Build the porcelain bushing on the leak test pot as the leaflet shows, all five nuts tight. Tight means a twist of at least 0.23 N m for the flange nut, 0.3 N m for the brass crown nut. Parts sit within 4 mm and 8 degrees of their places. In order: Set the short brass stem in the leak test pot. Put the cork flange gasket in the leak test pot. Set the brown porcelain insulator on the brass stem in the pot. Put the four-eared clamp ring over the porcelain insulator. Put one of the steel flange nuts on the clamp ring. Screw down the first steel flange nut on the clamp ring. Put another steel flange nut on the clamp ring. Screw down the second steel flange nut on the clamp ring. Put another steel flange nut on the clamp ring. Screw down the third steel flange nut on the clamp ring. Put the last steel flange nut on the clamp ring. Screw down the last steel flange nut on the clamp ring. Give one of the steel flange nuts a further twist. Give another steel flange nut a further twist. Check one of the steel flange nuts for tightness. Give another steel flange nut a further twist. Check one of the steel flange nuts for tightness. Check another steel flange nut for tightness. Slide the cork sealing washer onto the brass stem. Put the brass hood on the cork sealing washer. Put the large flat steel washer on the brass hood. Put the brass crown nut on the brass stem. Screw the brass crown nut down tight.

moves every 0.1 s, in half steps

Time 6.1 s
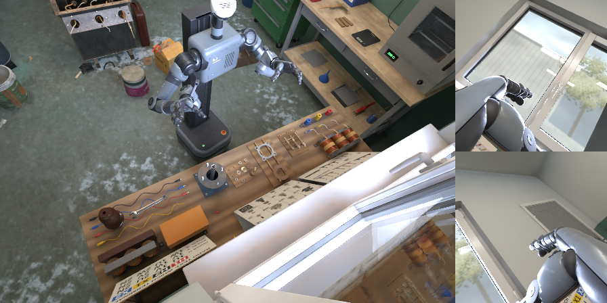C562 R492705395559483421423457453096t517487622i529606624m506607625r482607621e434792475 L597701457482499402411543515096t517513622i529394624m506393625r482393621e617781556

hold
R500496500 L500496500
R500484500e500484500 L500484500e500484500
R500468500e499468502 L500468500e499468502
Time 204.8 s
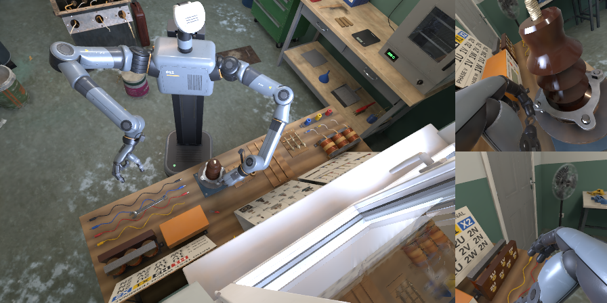C562 R428754348535577447416500445071t517502624i528591625m506591624r487540566e369677431 L537800362491599511579500562004t517469607i525441609m506455564r486458557e595711439

L434474454500470500500
L453496480500480500500
L475514505
L492516511
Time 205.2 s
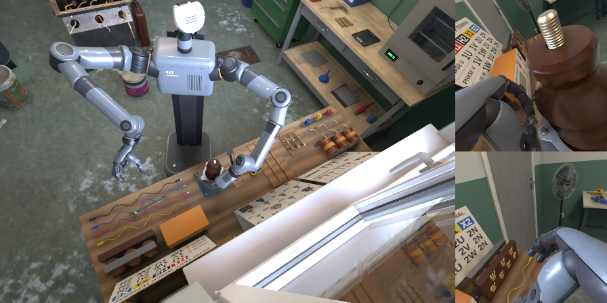C562 R428755347535577447416500445071t517502624i528591625m506591624r487540566e369677431 L528800359490599510571500570004t517469607i525441609m506455564r486458557e592709433

hold
hold
hold
L497500500
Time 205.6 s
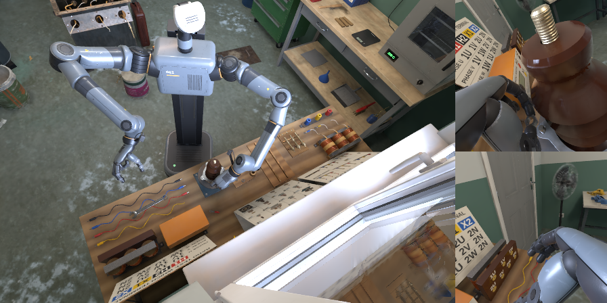C562 R428754348535577447416500445071t517502624i528591625m506591624r487540566e369677431 L528801359490599510571500570004t517469607i525441609m506455564r486458557e592709433

L499504504
L501506506501500498500
L503508507503500500500
L500508507503500500500
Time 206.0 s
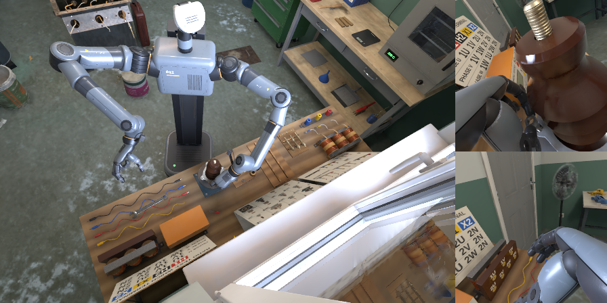C562 R428754348535577447416500445071t517502624i528591625m506591624r487540566e369677431 L528802360490599511571499570004t517469607i525441609m506455564r486458557e592710433

L500510507503500500500
L499510504
L500512503
L500512500
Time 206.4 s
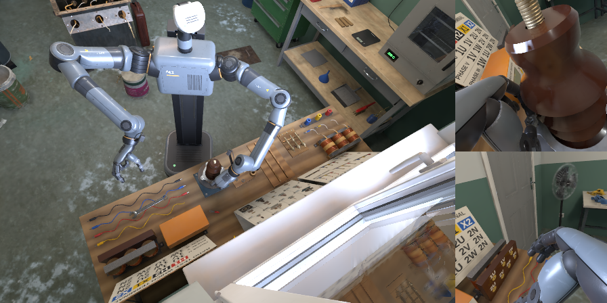C562 R428754348535577447416500445071t517502624i528591625m506591624r487540566e369677431 L528805361490599512571498570004t517469607i525441609m506455564r486458557e592711433

L500512500501500498500
L499508502
L500498500500500500500
hold
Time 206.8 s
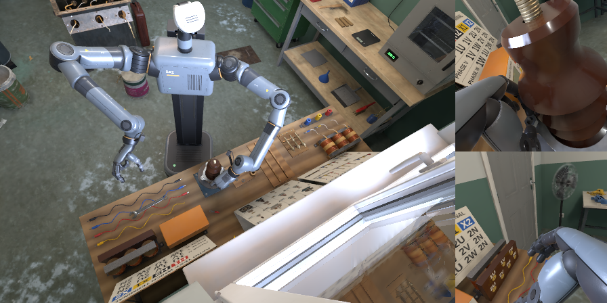C562 R428754348535577447416500445071t517502624i528591625m506591624r487540566e369677431 L528805361491599512571498570004t517469607i525441609m506455564r486458557e591711433

L500500500
hold
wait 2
L500502500500504500500
L500502500500510500500
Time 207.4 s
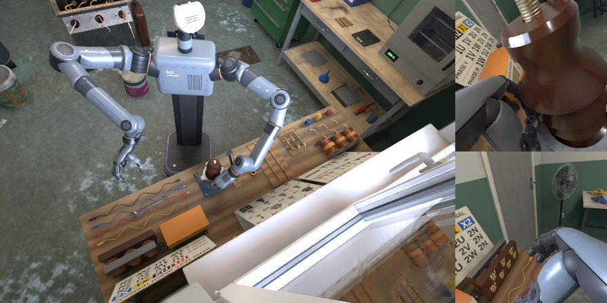C562 R428754348535577447416500445071t517502624i528591625m506591624r487540566e369677431 L528805361491599512572498569004t517469607i525441609m506455564r486458557e591711433

L500502500500518500500
L500504500500528500500
L499504502500532500500
L499502502500530500500
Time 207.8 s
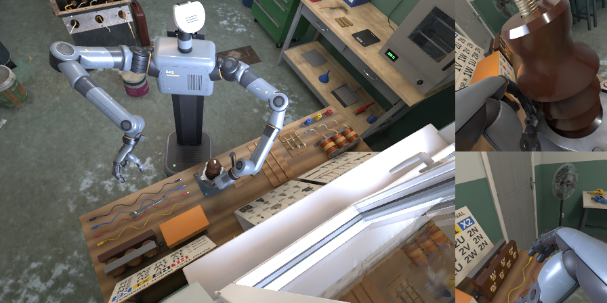C562 R428754348535577447416500445071t517502624i528591625m506591624r487540566e369677431 L528805361493599514583498555004t517469607i525441609m506455564r486458557e590715431

L500498500500518500500t502495498
L500494500
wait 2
Lt501496499i499505498
Lt501499499i500502499
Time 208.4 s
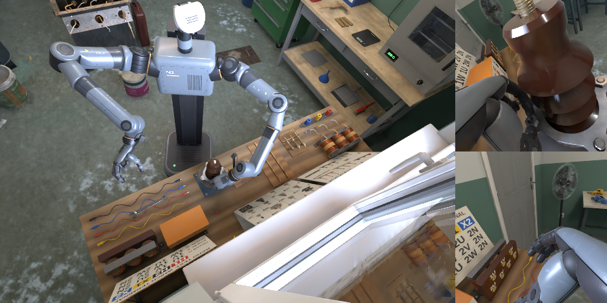C562 R428754347535577447416500445071t517502624i528591625m506591624r487540566e369677431 L528805361494599514588498548005t517470607i525441609m506455564r486458557e589715430

Lt500501500i500499500
Lt500501500
Lt500502500i500498500
Lt500503500i500498500
Lt500504499i500496499
Lt500502500i500496500m500500502r500501502
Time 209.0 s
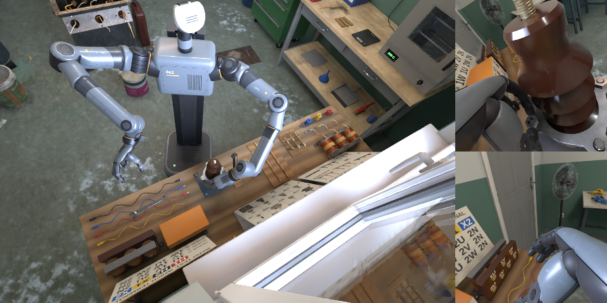C562 R428754348535577447416500445071t517502624i528591625m506591624r487540566e369677431 L528805361494599514587498548011t517473607i525438609m506455564r486458557e589715430

Lt500500501i500497500m500501505r500501505
Lt500499501m500502507r500502506
L502498501t500499500m500501507r500501506
L502498501503496502500m500500506r500501505
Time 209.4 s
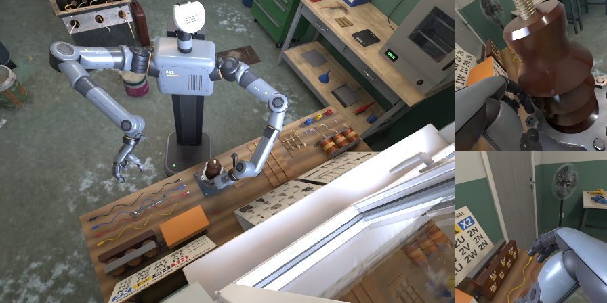C562 R428754348535577447416500445071t517502624i528591625m506591624r487540566e369677431 L528805361494599514587498548011t517474608i526435609m506457571r487460563e590715430

L501496498505494503500
L503496500507492505500r500500502
L506496499507490505500
L525498493
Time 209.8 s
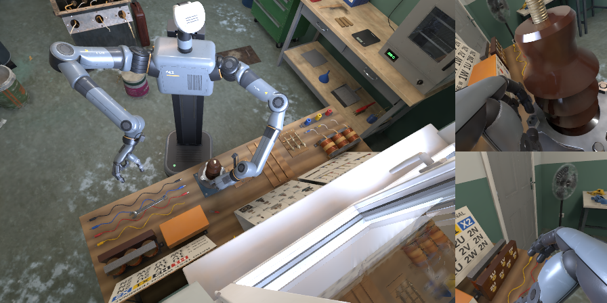C562 R428754348535577447416500445071t517502624i528591625m506591624r487540566e369677431 L529804361490598518584498553011t517473608i526435609m506456574r487460566e590715431

L537500489
L521500495
L494502508i500504498
L484500520
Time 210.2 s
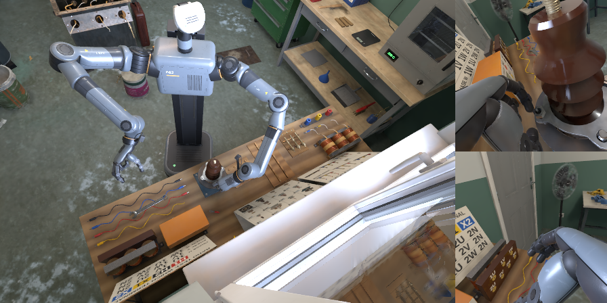C562 R428755347535577447416500445071t517502624i528591625m506591624r487540566e369677431 L532804359490598518584499554013t517473607i526432610m506456574r487460566e590715431

L487500530i500504498
L499498533
L504502529i500505498
L478504507
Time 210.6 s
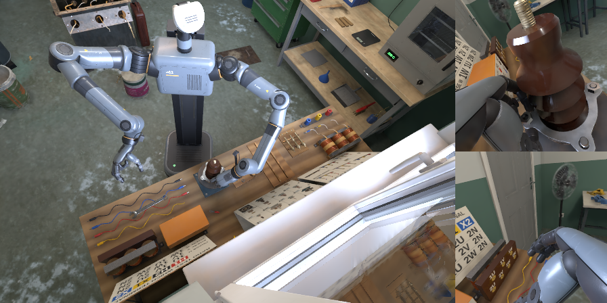C562 R428754348535577447416500445071t517502624i528591625m506591624r487540566e369677431 L530804365490598518584498554012t517473607i526434609m506456574r487460566e592714434

L450502485
L465500480i500501500
L500500483i500499501
L515498479i500498501
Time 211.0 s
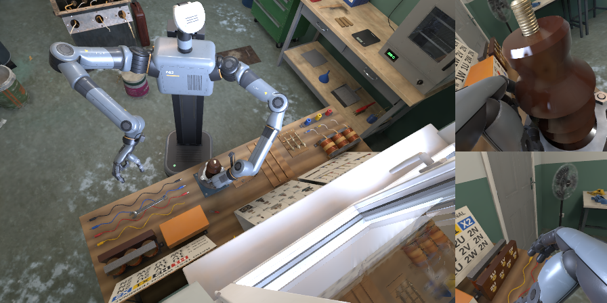C562 R428755347535577447416500445071t517502624i528591625m506591624r487540566e369677431 L525804362490598519584498554011t520474608i525437608m506456574r487460566e589715430

L515500471i500497501
L506500463t496498499i500498501
L498502467
L520502492t498497498
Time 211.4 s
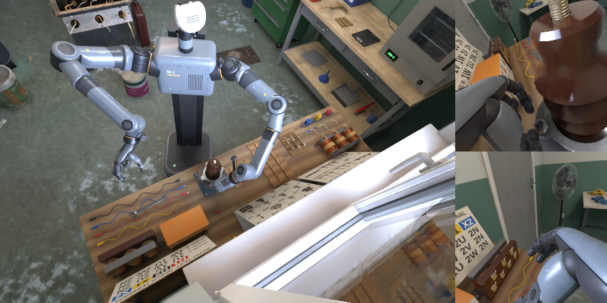C562 R429754348535577447416500445071t517502624i528591625m506591624r487540566e369677431 L527804357490598518584499554012t517474608i526434609m506456574r487460566e587717428

R493500500 L547500516t500498499
R499496504 L536498525t501500500
R505496506 L501498523
L484500523
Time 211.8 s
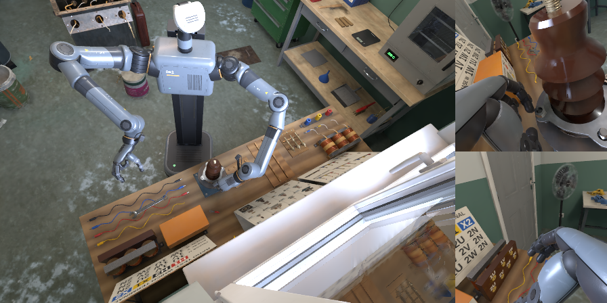C562 R428754348535577447416500445071t517502624i528591625m506591624r487540566e369677432 L533804359490598517584499555012t517473607i526433610m506456574r487460566e590716432

L480502532i500502499
L493502539i500504499
L502498533i500504499
L479504510i500505499
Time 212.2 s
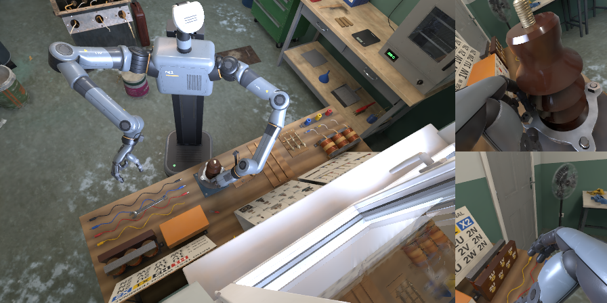C562 R427754348535577447416500445071t517502624i528591625m506591624r487540566e369677432 L530804365490598518584498554012t517473607i526434609m506456574r487460566e592714434

R507500497 L451504483i500502499
R501502496 L463502477
L497498481i500499500
L514498480
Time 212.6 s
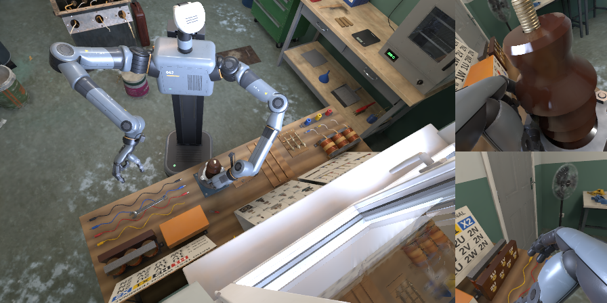C562 R428755347535577447416500445071t517502624i528591625m506591624r487540566e369677431 L525804362490598519584498554012t519475608i526436608m506456574r487460566e589715430

L514498473
R504500498 L505500465t497497498
L498502467t497497498
L520502492
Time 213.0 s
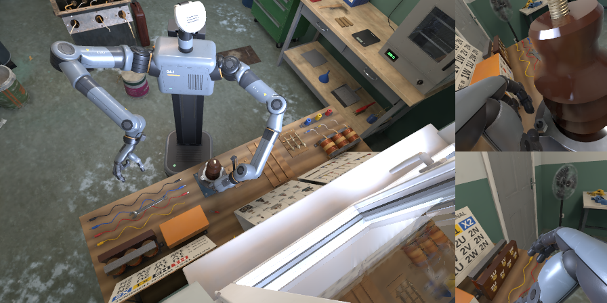C562 R429754348535577447416500445071t517502624i528591625m506591624r487540566e369677431 L527804357490598518584499554012t517474608i526435609m506456574r487460566e587717428

R493502500 L547500516
R499498504 L533498526t501500500
L501498523t501501501
L484500523
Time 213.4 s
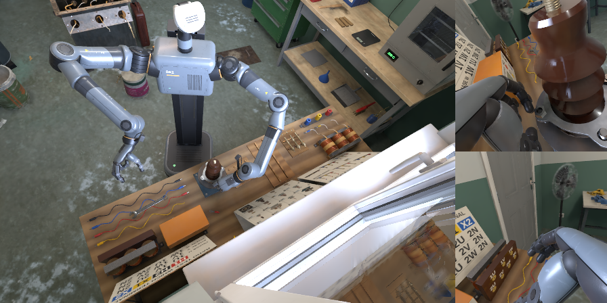C562 R428754348535577447416500445071t517502624i528591625m506591624r487540566e369678431 L533804359490598517584499555011t517472607i526433609m506456574r487460566e590716432

L480502532i500501500
L488502542
L499500536i500504499
L478502511
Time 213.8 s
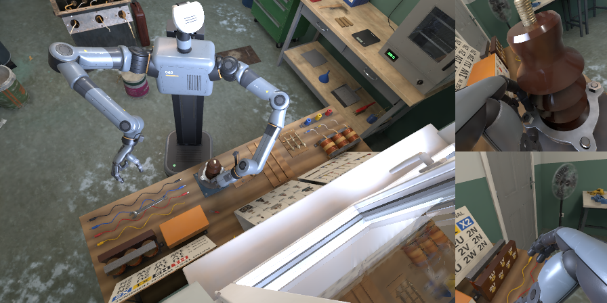C562 R427755348535577447416500445071t517502624i528591625m506591624r487540566e369678431 L530804365490598518584498554012t517473608i526433609m506456574r487460566e592715434

L450504485
L466504476
L499500480i500499500
L514496480
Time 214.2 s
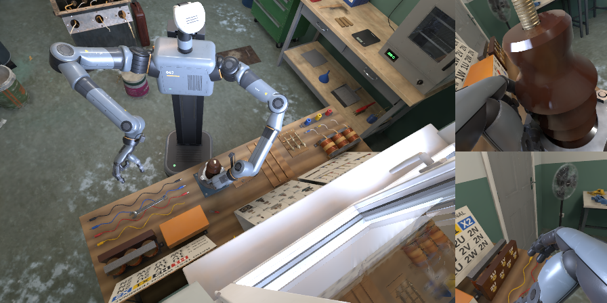C562 R428755347535577447416500445071t517502624i528591625m506591624r487540566e369678431 L525805362490598519584498554013t519475609i526435609m506456574r487460566e589716431

L514496473t498497499
L504498466t498497498
L499502470t498497498
L522502493t499496498
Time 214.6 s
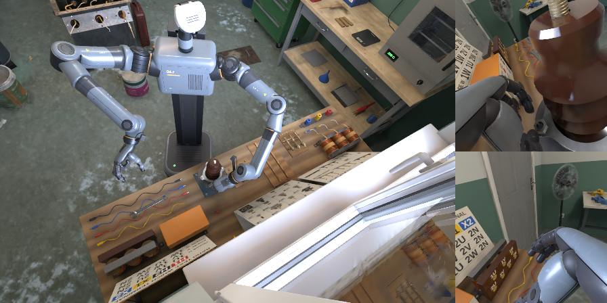C562 R429754348535577447416500445071t517502624i528591625m506591624r487540566e369678431 L527804357490598518584499554013t517474608i526434609m506456574r487460566e587717428

L549500517t500497499
L534498524t501500500
L500498522
L482500522
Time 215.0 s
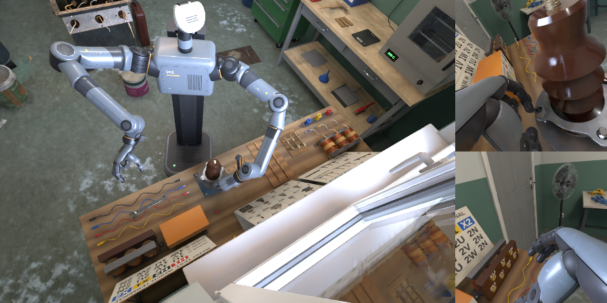C562 R428754348535577447416500445071t517502624i528591625m506591624r487540566e369678431 L533804359490598517584499555011t517472607i526433609m506456574r487460566e590716432

L480502532
L489502541i500503499
L503498534i500504499
L501502503i500505499
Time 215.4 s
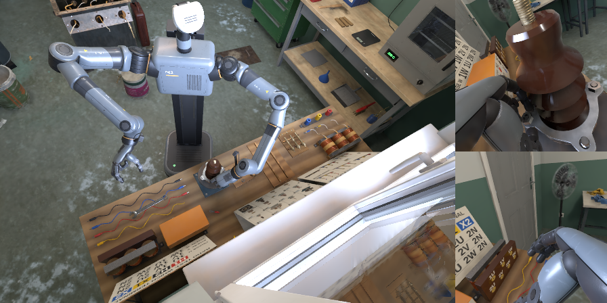C562 R427755348535577446416500445071t517502624i528591625m506591624r487540566e369678431 L530804365490598518584498554012t517473607i526433609m506456574r487460566e592715434

L489502470i500502500
L483502469
hold
Li500499500
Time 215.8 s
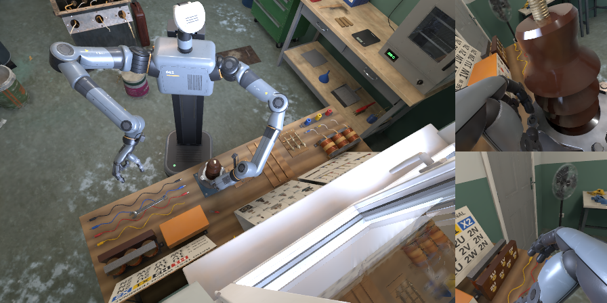C562 R428755347535577447416500445071t517502624i528591625m506591624r487540566e369678431 L529804361490598518584498554011t517473607i526435609m506456574r487460566e590716431

hold
hold
hold
hold
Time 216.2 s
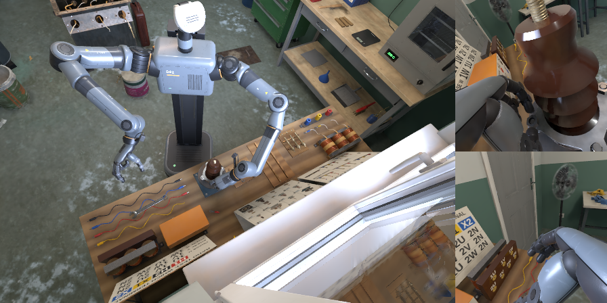C562 R428754348535577447416500445071t517502624i528591625m506591624r487540566e369678431 L529804361490598518584499554011t517473607i526434609m506456574r487460566e590716431

L500502500
hold
hold
hold
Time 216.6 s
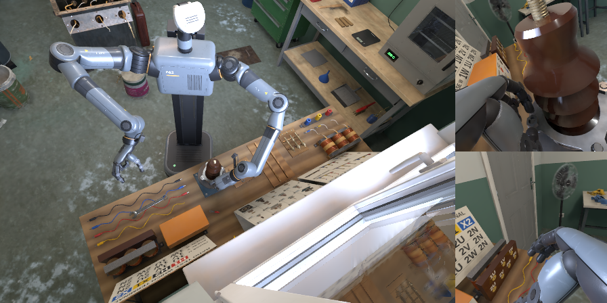C562 R428755347535577447416500445071t517502624i528591625m506591624r487540566e369678431 L529804361490598518584498554011t517473607i526434609m506456574r487460566e590716431

L522500493
L538500487
R500500500 L521500495
L496502509i500504498
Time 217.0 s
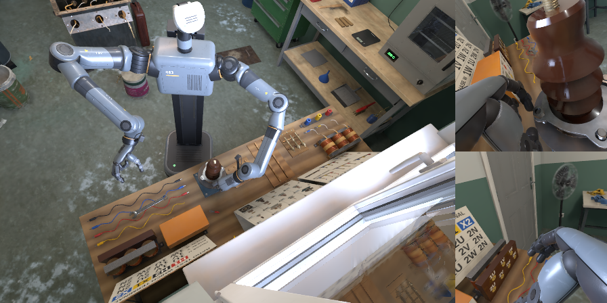C562 R428755347535577447416500445071t517502624i528591625m506591624r487540566e369678431 L533804359490598518584499554013t517473607i526430610m506456574r487460566e590717432

L486502520i500505498
L489500529i500506498
L500500532
L505502528502500501500i500506499
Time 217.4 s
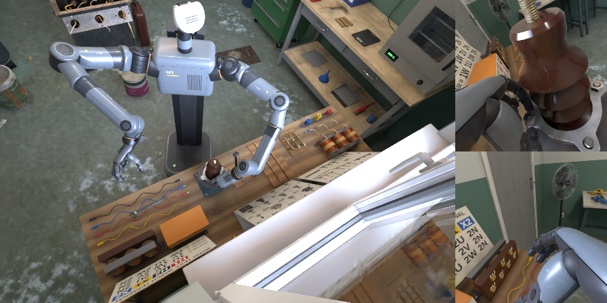C562 R428755347535577447416500445071t517502624i528591625m506591624r487540566e369678431 L530804364490598518584499554013t517473607i526431610m506456574r487460566e592715434

L479502505i500507498
L448502483
L463502479i500499500
L500500483i500497501
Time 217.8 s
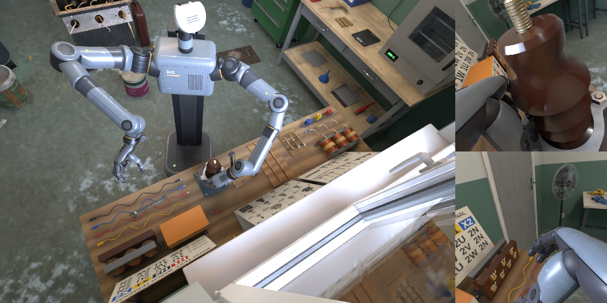C562 R429754347535577447416500445071t517502624i528591625m506591624r487540566e369678431 L524805363489598519584499554009t518473607i525438608m506456574r487460566e590716431

L517498480
L517500473t497499500i500498501
L508500464
L500502466t495498499
